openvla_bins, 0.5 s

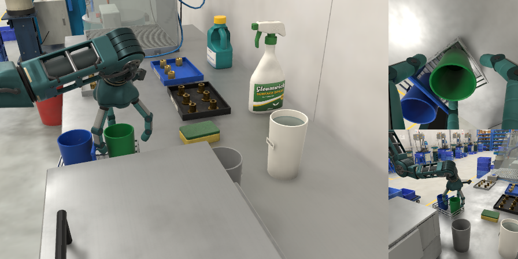R -173 13 857, -2 84 54, 50 48 -72, 97, tips 0 -56 152, 48 28 152, -50 29 152. Camera 510, -2 -87 -49

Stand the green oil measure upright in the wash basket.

127 80 101 128 128 128 166 128 128 128 128 128 128 130 127 128
